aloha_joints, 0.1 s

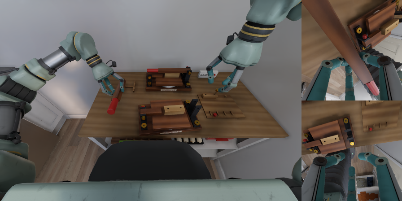R joints 127 53 -99 117 -104 123 -29, 385 -260 309, -1 0 -100, -64 -77 0, 40, tips 0 -28 147, 24 14 147, -24 14 146. L joints 83 43 -70 93 -106 119 -67, 467 167 187, -28 -41 -87, 21 -91 36, 21, tips 0 29 146, 5 -12 141, -5 -12 141. Torso joints 385. Base. Camera 103 -1 555, 64 -1 -77, -1 -100 0
[1.446, 0.750, -1.221, 1.621, -1.850, 2.069, -1.176, 0.15, 0.000, 0.029, 0.146, 0.005, -0.012, 0.141, -0.005, -0.012, 0.141, 2.214, 0.932, -1.726, 2.033, -1.808, 2.144, -0.504, 0.28, 0.000, -0.028, 0.147, 0.024, 0.014, 0.147, -0.024, 0.014, 0.146, 0.385, 0.000, 0.000, 0.000]

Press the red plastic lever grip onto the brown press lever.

[1.447, 0.750, -1.221, 1.621, -1.849, 2.069, -1.177, 0.15, 0.000, -0.011, 0.122, -0.020, 0.011, 0.113, 0.018, 0.010, 0.115, 2.215, 0.932, -1.726, 2.033, -1.808, 2.144, -0.504, 0.28, 0.000, -0.028, 0.147, 0.024, 0.014, 0.147, -0.024, 0.014, 0.146, 0.385, 0.000, 0.000, -0.002]
